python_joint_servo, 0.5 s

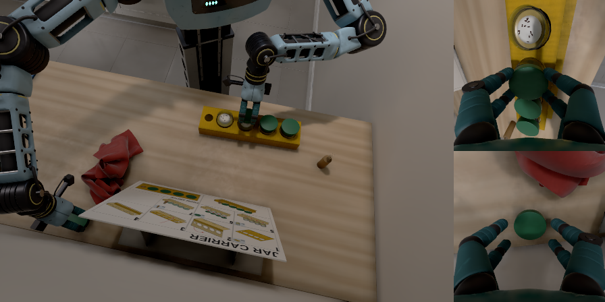R joints 69 73 -94 61 -86 64 118, 452 -586 901, 5 -4 -100, 64 77 0, 61, tips 18 -39 131, 19 39 131, -19 39 131, -19 -39 131. L joints 58 27 -88 127 45 -91 67, 328 0 954, 24 -13 -96, -83 48 -27, 40, tips 19 27 130, 19 -29 131, -19 -29 131, -19 27 131. Torso joints 792. Base. Camera 691 -238 1648, -35 17 -92, 35 94 4
right.servo_j([1.212, 1.269, -1.632, 1.072, -1.495, 1.110, 2.066])
right.gripper.move(0.061)
right.move_thumb(0.018, -0.039, 0.131)
right.move_index(0.019, 0.039, 0.131)
right.move_middle(-0.019, 0.039, 0.131)
right.move_ring(-0.019, -0.039, 0.131)
left.servo_j([1.016, 0.470, -1.533, 2.215, 0.787, -1.581, 1.163])
left.gripper.move(0.040)
left.move_thumb(0.019, 0.027, 0.130)
left.move_index(0.019, -0.029, 0.131)
left.move_middle(-0.019, -0.029, 0.131)
left.move_ring(-0.019, 0.027, 0.131)
torso.move(0.792)
base.move(0.000, 0.000, 0.000)

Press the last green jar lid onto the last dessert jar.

right.servo_j([1.151, 1.205, -1.637, 0.981, -1.464, 1.044, 2.028])
right.gripper.move(0.062)
right.move_index(0.019, 0.040, 0.131)
left.servo_j([1.019, 0.433, -1.516, 2.134, 0.849, -1.585, 1.125])
left.gripper.move(0.025)
left.move_thumb(0.018, -0.003, 0.118)
left.move_index(0.022, 0.017, 0.104)
left.move_middle(-0.016, 0.018, 0.104)
left.move_ring(-0.016, -0.019, 0.104)
base.move(0.000, 0.000, 0.001)
